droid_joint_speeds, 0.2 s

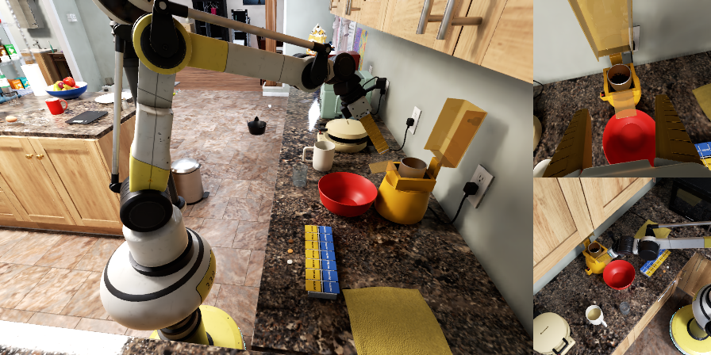R joints -31 18 105 -21 59 37, 659 280 268, 60 0 -80, 0 -100 0, 111. Torso joints 121. Camera 400 -487 627, -10 83 -55, 99 11 -1

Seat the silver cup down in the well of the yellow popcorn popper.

[-0.06, -0.14, -0.01, -0.03, 0.02, 0.06, 0.00, 0.000]
